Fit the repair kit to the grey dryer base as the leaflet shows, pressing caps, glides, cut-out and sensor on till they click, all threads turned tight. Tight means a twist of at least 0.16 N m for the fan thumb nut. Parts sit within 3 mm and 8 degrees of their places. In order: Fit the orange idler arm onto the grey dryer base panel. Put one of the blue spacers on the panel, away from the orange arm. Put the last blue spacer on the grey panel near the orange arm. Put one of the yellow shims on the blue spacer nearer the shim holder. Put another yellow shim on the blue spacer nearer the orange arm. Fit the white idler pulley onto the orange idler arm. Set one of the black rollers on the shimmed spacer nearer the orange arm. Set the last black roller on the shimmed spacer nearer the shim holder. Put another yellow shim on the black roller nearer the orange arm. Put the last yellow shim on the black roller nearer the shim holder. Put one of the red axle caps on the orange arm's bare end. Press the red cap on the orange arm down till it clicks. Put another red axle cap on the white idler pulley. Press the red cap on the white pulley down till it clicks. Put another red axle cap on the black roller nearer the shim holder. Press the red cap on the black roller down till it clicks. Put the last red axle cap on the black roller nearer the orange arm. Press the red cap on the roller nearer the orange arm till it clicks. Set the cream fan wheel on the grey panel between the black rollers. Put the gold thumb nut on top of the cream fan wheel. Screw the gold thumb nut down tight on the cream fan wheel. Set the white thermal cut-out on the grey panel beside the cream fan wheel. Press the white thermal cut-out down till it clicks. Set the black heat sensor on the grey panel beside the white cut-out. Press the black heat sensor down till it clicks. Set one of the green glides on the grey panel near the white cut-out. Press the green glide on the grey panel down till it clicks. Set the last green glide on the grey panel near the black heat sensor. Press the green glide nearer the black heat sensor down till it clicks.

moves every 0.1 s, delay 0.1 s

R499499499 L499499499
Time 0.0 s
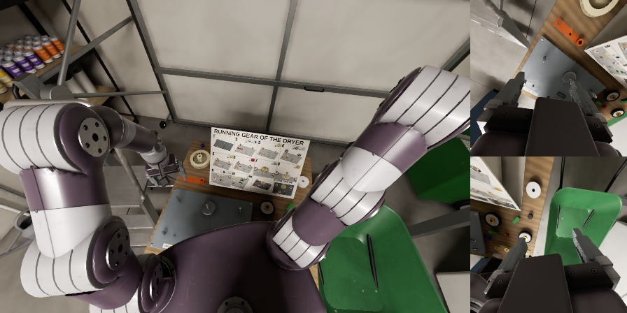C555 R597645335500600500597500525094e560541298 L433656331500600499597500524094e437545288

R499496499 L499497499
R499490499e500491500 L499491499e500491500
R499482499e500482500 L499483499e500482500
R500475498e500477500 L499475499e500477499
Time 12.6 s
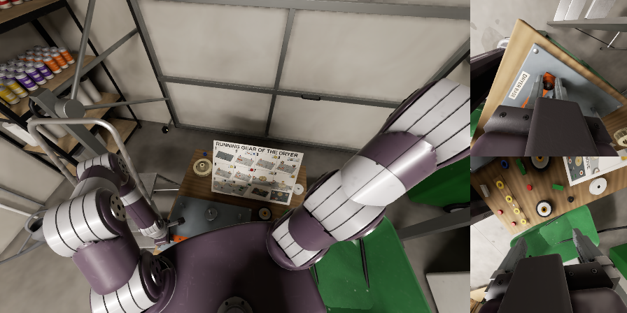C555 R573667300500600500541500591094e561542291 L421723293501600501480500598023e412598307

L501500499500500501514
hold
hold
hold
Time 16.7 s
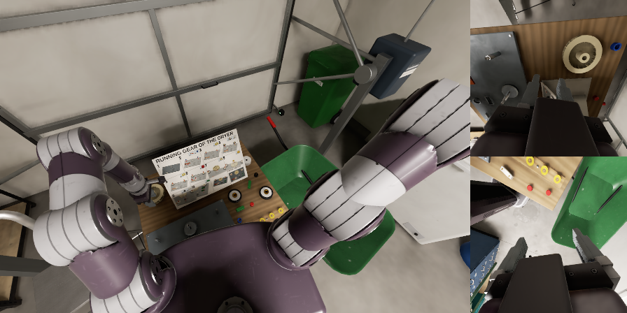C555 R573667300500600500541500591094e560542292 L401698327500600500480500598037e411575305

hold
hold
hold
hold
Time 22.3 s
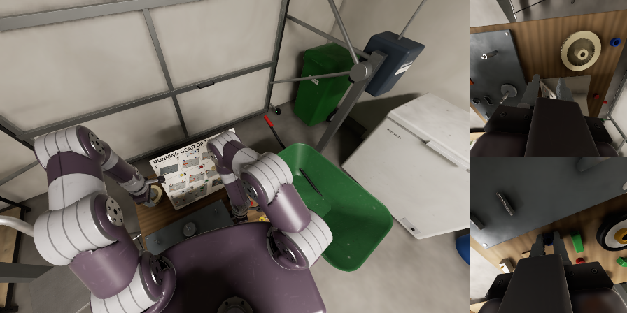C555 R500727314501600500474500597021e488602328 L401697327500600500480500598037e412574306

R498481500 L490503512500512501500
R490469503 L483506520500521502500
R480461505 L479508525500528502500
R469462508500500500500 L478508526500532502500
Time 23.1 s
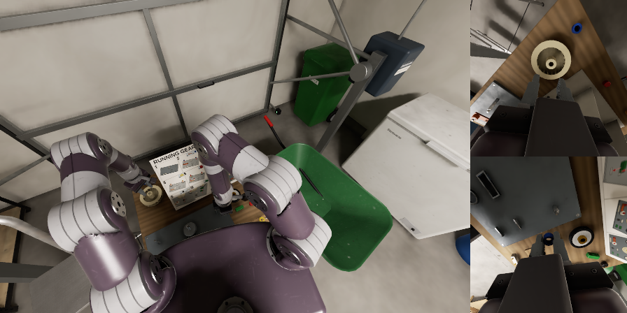C555 R481704319501600500474500597021e484578318 L387703344497600501548501588037e407585311

R480504506 L483506522502533502497
R491508503 L482507522502534502500
R497507500 L482507523502534502500
R501504499 L482507524502534501500
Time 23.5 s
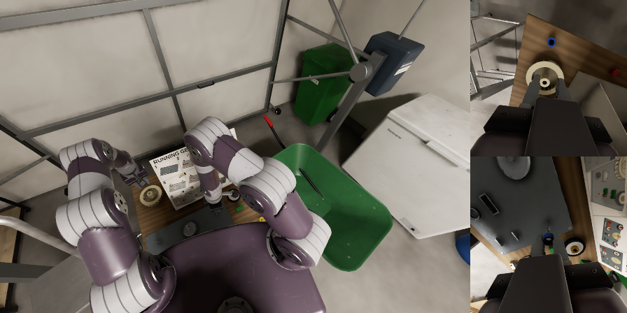C555 R473705321500600500474500597021e481578315 L380706353497600505583500556034e404592313

R502502499 L482508524502533501500
L481513524503533501500
R501500500 L482518523503531501500
L489521516502523501500
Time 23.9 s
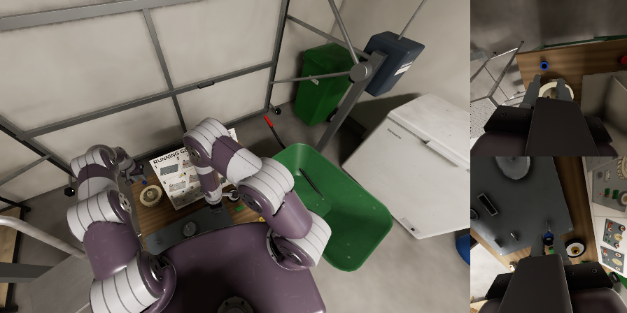C555 R473706321500600500474500597021e480580316 L372711364500600508599499512034e400605315

L496520507502513501500
L500512501501505501500
hold
hold
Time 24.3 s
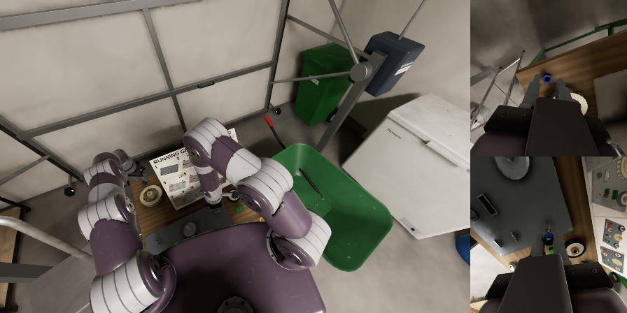C555 R473707321500600500474500597021e480580316 L369718367501600509600500494034e399618315

L501498500501500500500
hold
L501499499500500500500
hold
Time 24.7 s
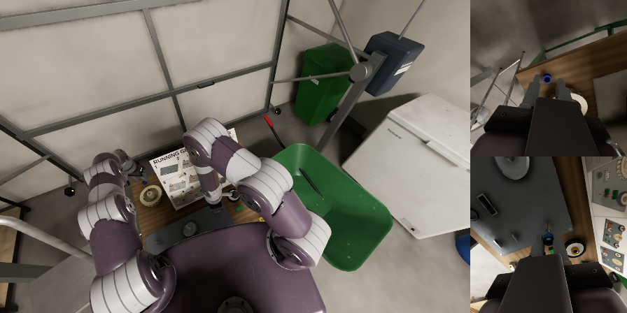C555 R473707321500600500474500597021e480580316 L369718367501600510600500494034e399618315

R500501499
R499503499
R498504498
R498505499
R499509499
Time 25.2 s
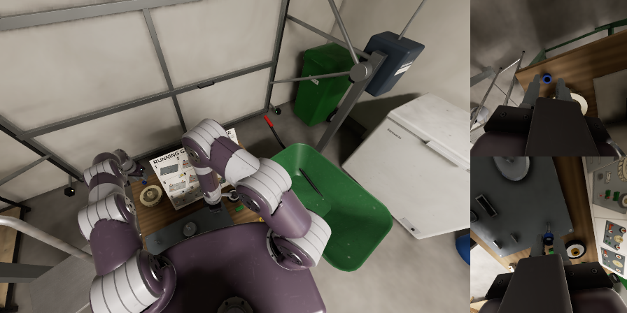C555 R472708321500600500474500597021e479581316 L369718367501600510600500494034e399618315

R500513499
R501510499
hold
hold
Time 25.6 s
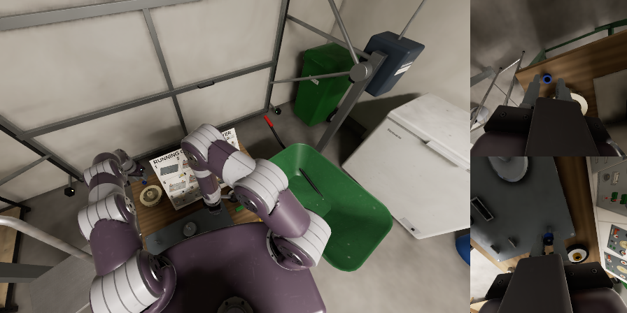C555 R472712321501600500474500597021e477585317 L369718367501600510600500494034e399618315

hold
R501509499
R501518499
R501523499
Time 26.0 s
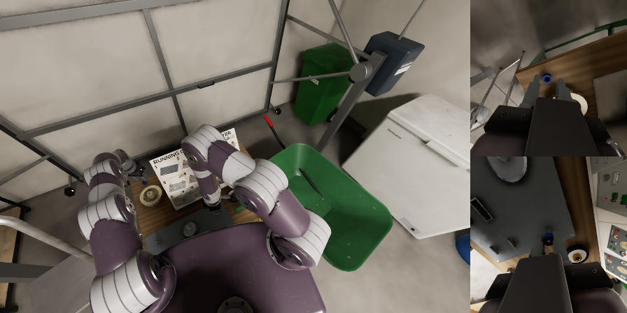C555 R472714321500600500474500597021e477587317 L369718367501600510600500494034e399618315

R501521500
R501516500
R501510499
R501504499
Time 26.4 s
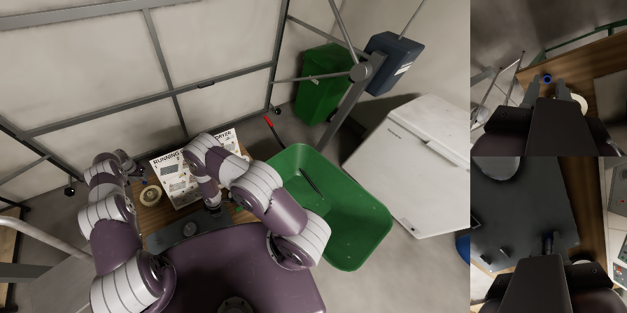C555 R472723321501600500474500597021e475595318 L369718367501600510600500494034e399618315

hold
hold
R502500499500500500514
hold
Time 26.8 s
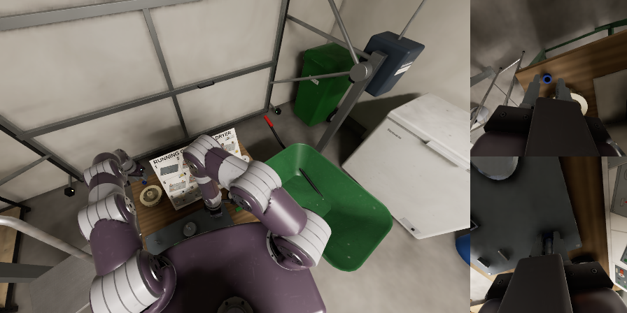C555 R472724321500600500474500597021e475597318 L369718367501600510600500494034e399618315

hold
hold
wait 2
L500508498
L500518497
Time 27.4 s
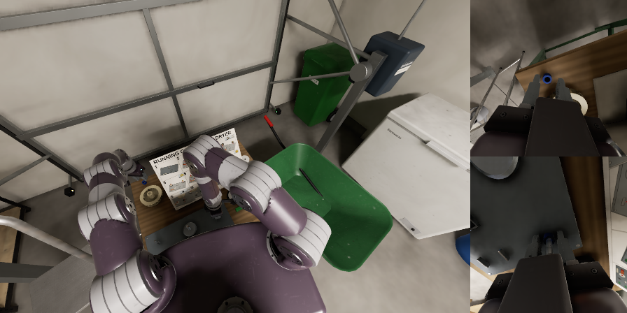C555 R472724321501600500474500597035e475597318 L369718367501600510600500494034e399618315

L501522497
L501517498
L501510499
hold
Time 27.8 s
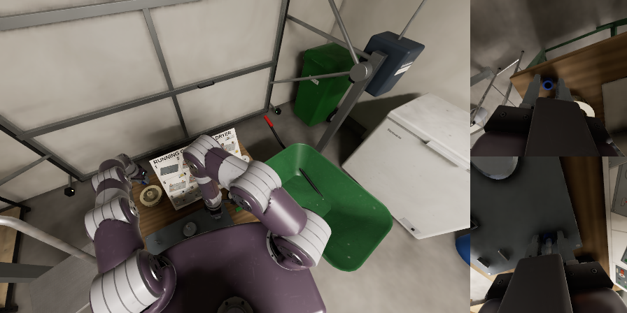C555 R472724321501600500474500597035e475597318 L369727367501600510600500494034e399627314

hold
L501498499500500500466
hold
hold
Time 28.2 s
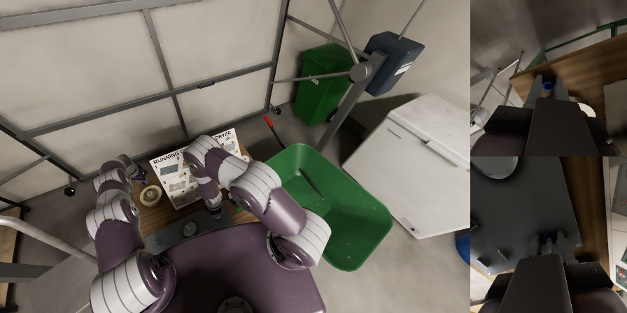C555 R472724321501600500474500597035e475597318 L369727367501600510600500494021e399629314

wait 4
L502498498
L503498498
L503498499
hold
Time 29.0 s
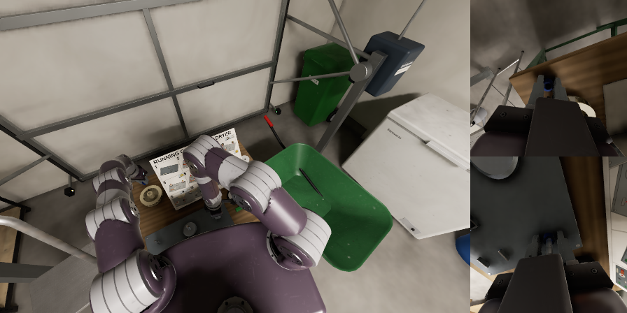C555 R472724321501600500474500597035e475597318 L369727366501600510600500494021e399628314

hold
hold
R501490500 L502490498
R501479500 L503480496
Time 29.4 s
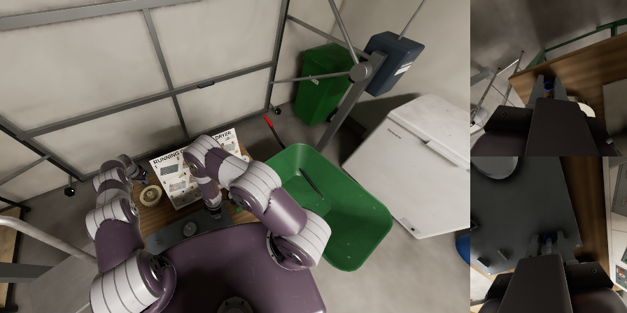C555 R472724321501600500474500597035e475597318 L369727366501600509600500494021e399628314

R501464499 L507469487
R505455499500501500500 L514465475500500500500
R522460500500504500500 L520469464
R541475501500507500500 L525478456
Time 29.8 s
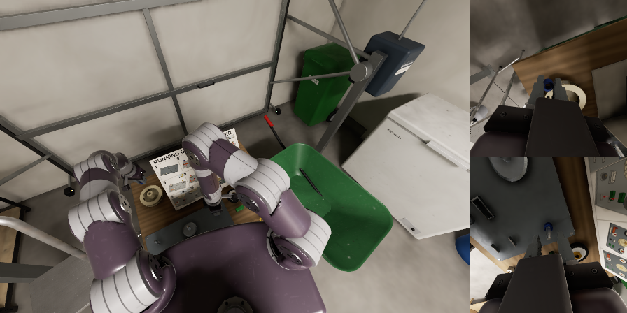C555 R473709321500600500475500597035e478584316 L373715360500599511600500494021e399610314

R553490502500509500500 L527485452
R557498503500509500500 L527489452
R558502503500510499500 L527490452
R557503502500511499503 L526490452
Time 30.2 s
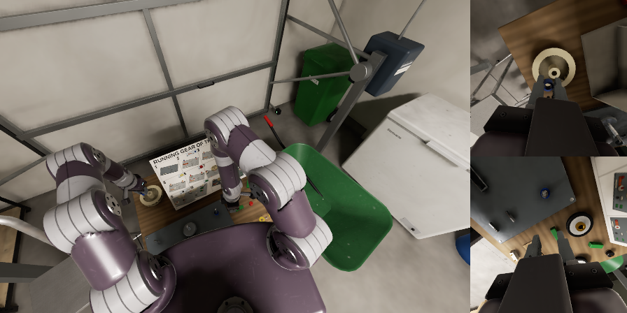C555 R494705323499600500487500599035e491577324 L383709341500599511600500494021e400591309

R558503502500512499500 L526489451
R558503502501512499500 L527489451
R558503502501512499500 L528490451
R558504502500512499500 L527490450
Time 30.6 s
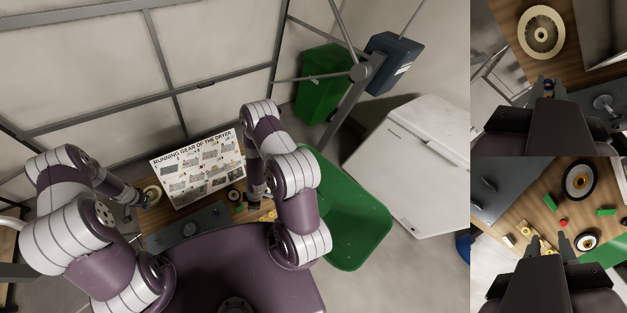C555 R517706324500600500504500600038e511580335 L393704321500599510600500494021e404582299

R558504503500511499500 L527490450
R557504502501510499500 L527490451
R555509502501510499500 L526494451
R550514502500509499500 L524498455500500500500e520496465
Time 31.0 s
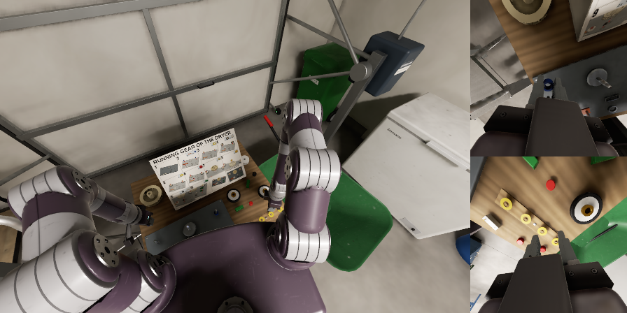C555 R540708325499600500519500598038e539582339 L403700301500599510600500494021e413577282

R533516502 L517503469
R514514501500503499500 L509508483e500505495
R503512500 L503510492
R500509501 L499510495e493507505
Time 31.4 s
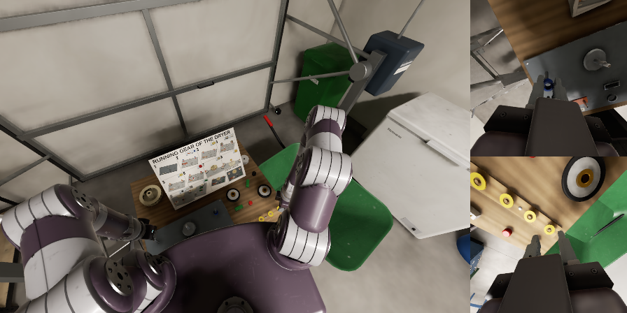C555 R551714326499600500526500597038e555587338 L408701290500600510600500495021e418576273

L499507498e493506506
L500505499e495504505
L500503499e499504501
Le499502500
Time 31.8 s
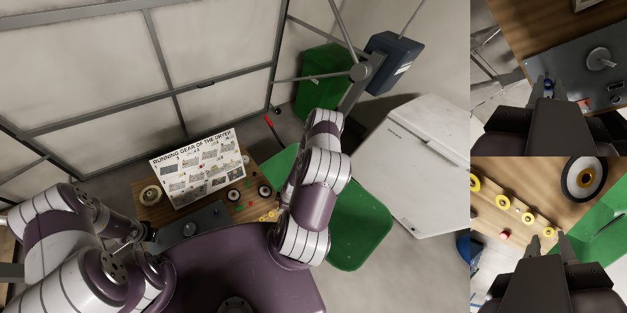C555 R552715326500600500526500597038e557590338 L409705289501600509600500494021e417579275

L500499499501500500500
R500499499
hold
hold
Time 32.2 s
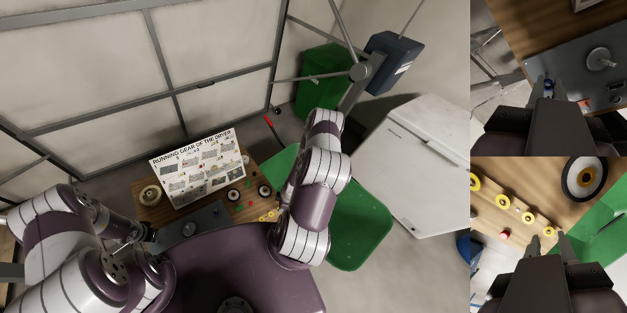C555 R552715326500600500526500597038e556589338 L409705289501600510600500494021e417579274

hold
hold
L499500500
R499499499 L498501500
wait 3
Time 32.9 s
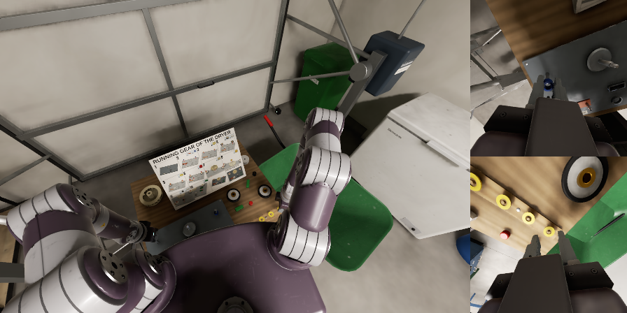C555 R552715326500600500526500597038e556589338 L409705289501599510600500494021e416579275

hold
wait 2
L500502497
L499504495e496504502
L499505495e494504503
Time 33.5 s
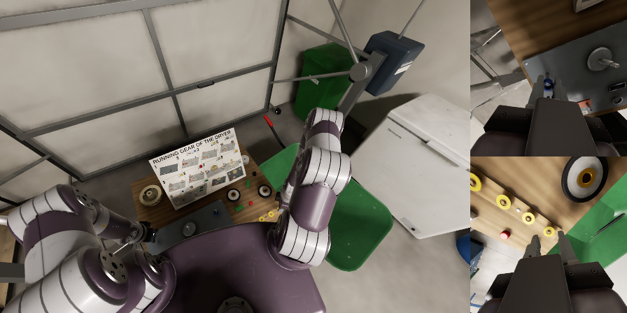C555 R551715326500600500526500597038e556589338 L409706288501600510600500494021e415580275

L498505496
hold
L499501498
hold
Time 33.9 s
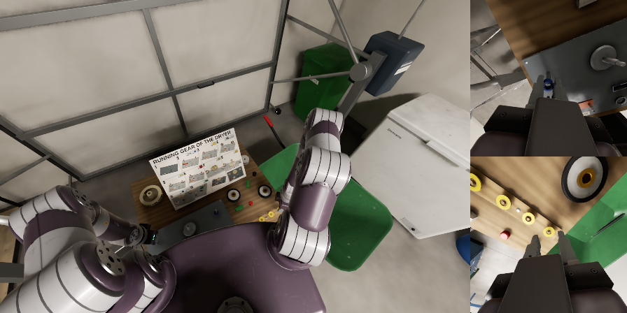C555 R552716326500600500526500597038e556590338 L408708288501599510600499494021e414582275

hold
hold
L500496500498500498500
L500494500496500496500
L500494500495501495500
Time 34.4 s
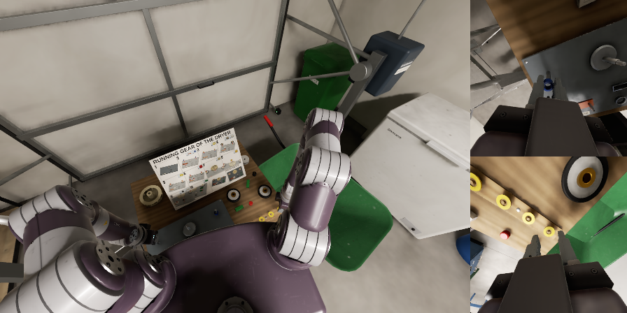C555 R551716326500600500526500597038e556590338 L408707288502600509600499494021e413581276

L500496499495501495500
L500497499494500496500
L500498499494500497500
L501499499495500499500
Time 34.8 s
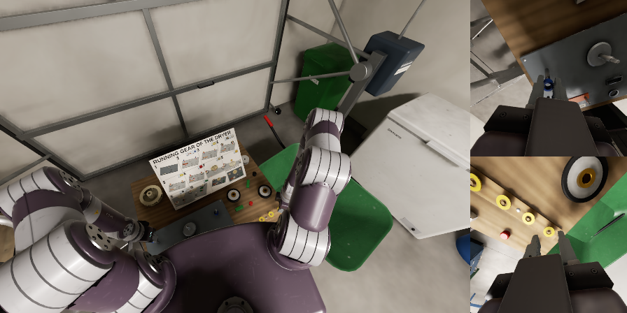C555 R552716326500600500526500597038e557590338 L408705288509600500599491494021e404578286

L501499499496500500500
L501499499497500501500
L500499499498500501500
L500500499499500502500
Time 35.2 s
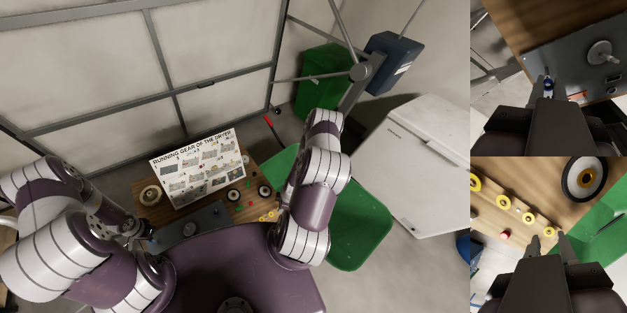C555 R552716326500600500526500597038e556590338 L408705287509599495599491494021e404578289

L500500499501500503500
L500499499503500505500
L501498499505500506500
L501498499506500507500
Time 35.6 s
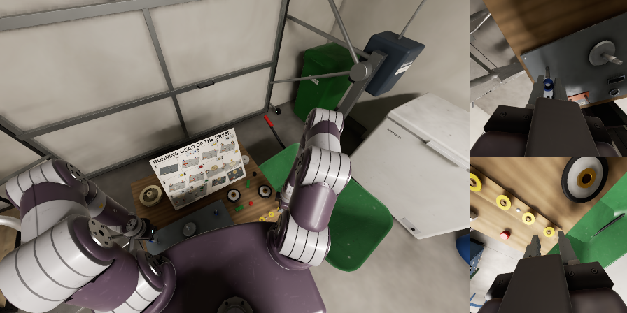C555 R552716326500600500526500597038e557590338 L408705287504600495600495494021e409578286

L501499499506500506500
hold
hold
L500500499
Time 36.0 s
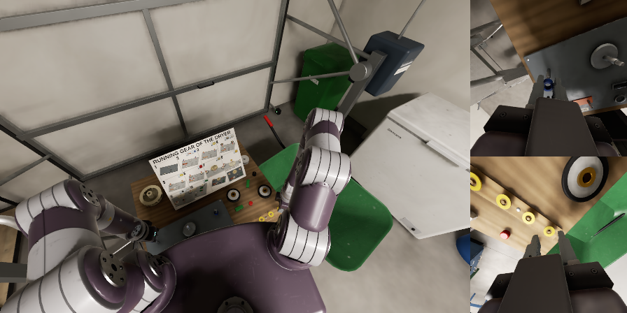C555 R551716326500600500526500597038e556590339 L408705288496600503600504494021e418579277

hold
hold
L501499498
hold
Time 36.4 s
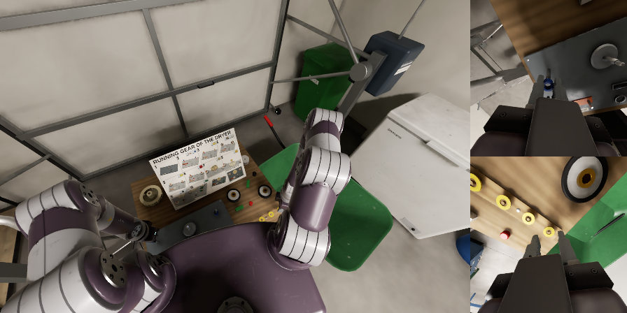C555 R552716326500600500526500597038e556590338 L409705287497600503600503494021e418579276

L500500498
hold
hold
L500499498499500500500
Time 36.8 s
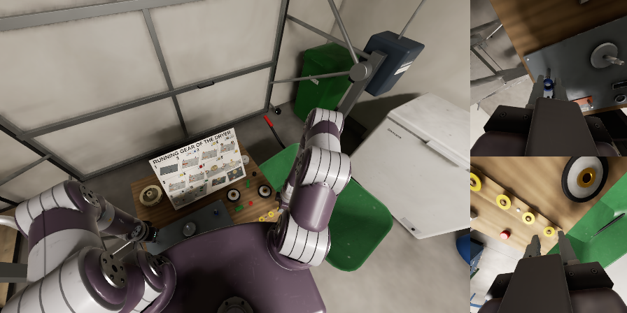C555 R551716326500600500526500597038e556590338 L409705287497600503600503494021e418579276

L499499497e497499503
L498500497501500502500e496499501
L498501499504500502500e494500500
L498501499506500499500e483499507
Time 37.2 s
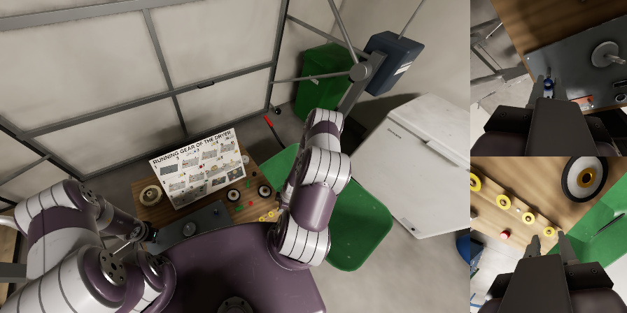C555 R552716326500600500526500597038e556590338 L408705287496600502600504494021e418579276

L500501498506500496500e469498516
Le472499517
Le485500513
L501500499502500502500e490499511
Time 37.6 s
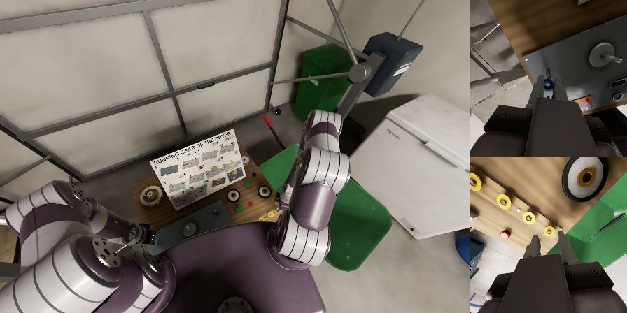C555 R552718326500600500526500597038e557592339 L408708287503600507600497494021e412582277

Le489499511
Le489499511
Le489499511
Le489499511
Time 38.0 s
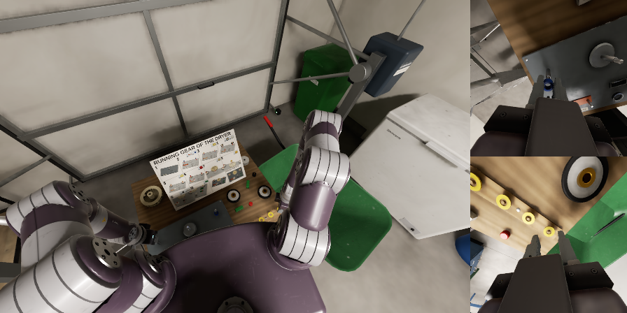C555 R551718326500600500526500597038e556592339 L408708287503600507600498494021e412581277

Le489499511
hold
hold
L501497499497500499500
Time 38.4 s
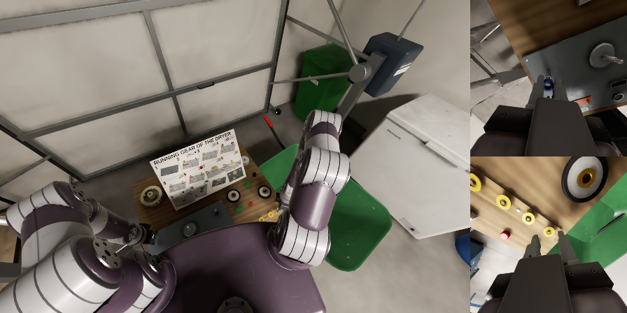C555 R552717326500600500526500597038e557592339 L408708287502600508600498494021e413582276

L500494499493500497500
L500495500491501499500
L500497501492501501500
L501498500492500503500
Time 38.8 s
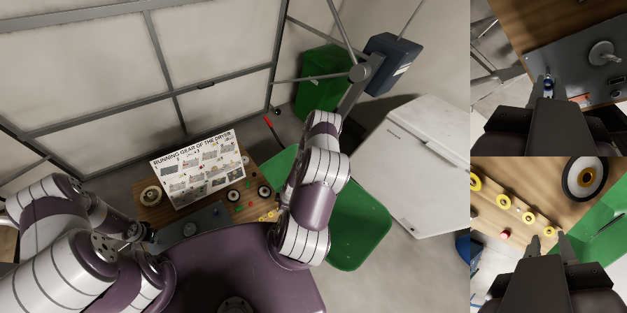C555 R552717326500600500526500597038e557592339 L408706287503600500600497494021e411580282

L501499499492500505500
L501500499493500507500e515502509
L501500499495500508500
L501499500498500508500
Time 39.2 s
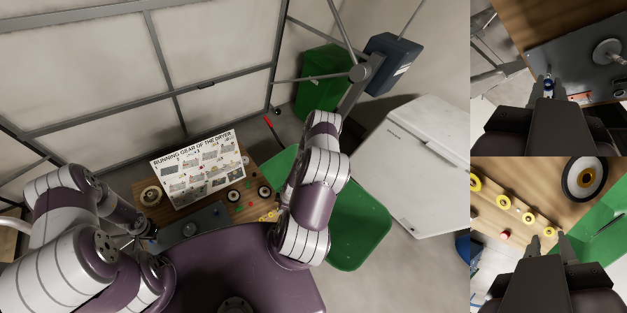C555 R551717326500600500526500597038e556592339 L408706287494599488600505494021e417580287

L501499499501500507500e517502491
L500499498504500506500
L500499498505500504500e509501487
hold
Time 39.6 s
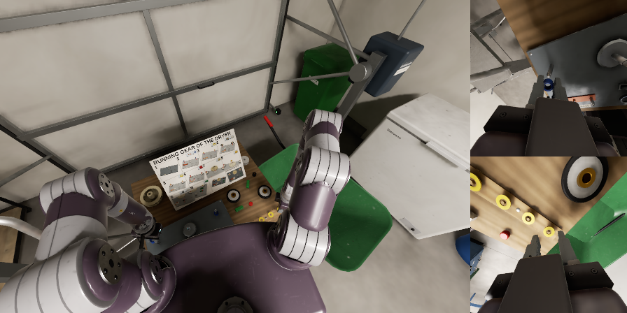C555 R551717326500600500526500597038e556591338 L408705287485598489599514494021e422580282

hold
hold
L500500499
hold
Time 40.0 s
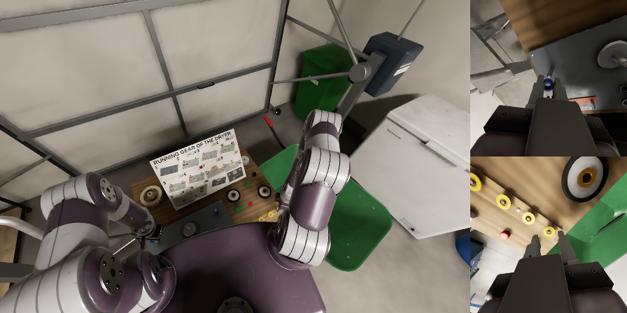C555 R552717326500600500526500597038e556591339 L408706287484598492599516494021e423580281

L500499498501500501500
L499499498503500502500
L499500498505500502500
L500501498506501500500
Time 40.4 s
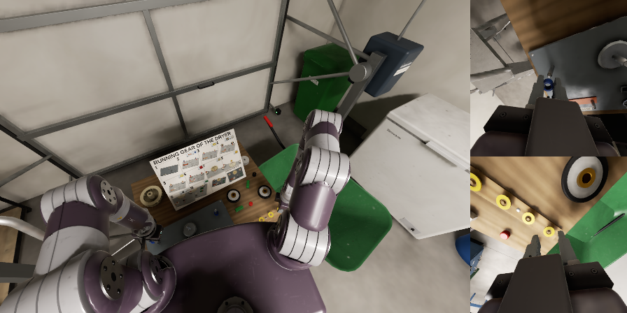C555 R551717326500600500526500597038e556591339 L408705287482598494598517494021e424581280

L500501498507501497500
L500501498507501495500
L500501498506500494500e486499495
L499502499505501493500e484501497
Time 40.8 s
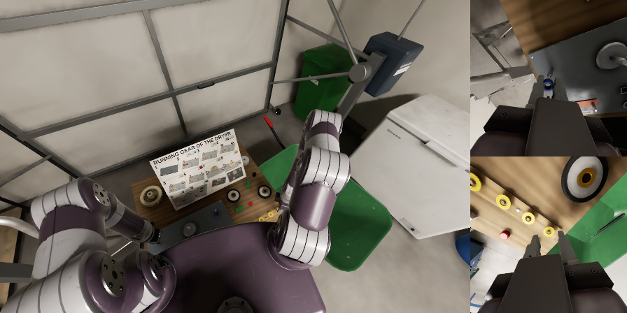C555 R551717326500600500526500597038e556591339 L408706287486599504599515495021e421580278

L499502498503501492500
L498502498501501492500
L499502498500501493500
L500502499499500495500
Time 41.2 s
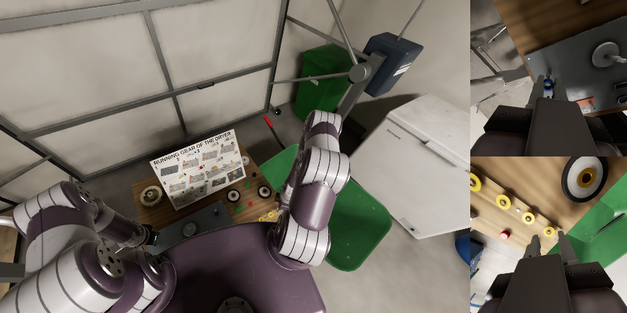C555 R551718326500600500526500597038e556592339 L408707287497600509600504495021e413581278

hold
L500499499500500500500
hold
hold
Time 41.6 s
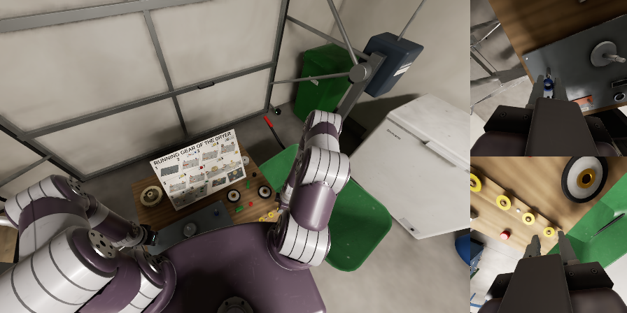C555 R552718326500600500526500597038e557592339 L408708286501600508600499495021e409581280

hold
hold
L500501501
L500503503501500500500
